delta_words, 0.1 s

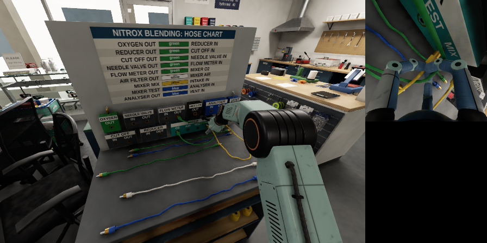R 182 494 700, -10 81 58, 77 -30 57, 1, tips 0 -8 134, 7 2 128, -4 9 134. Base. Head -17 32. Camera 562, 0 52 85, 100 0 0

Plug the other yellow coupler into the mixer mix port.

R left 1 down 3 away 3 tipaway 0 open 13t500521482i483492486m521482473 B500500500
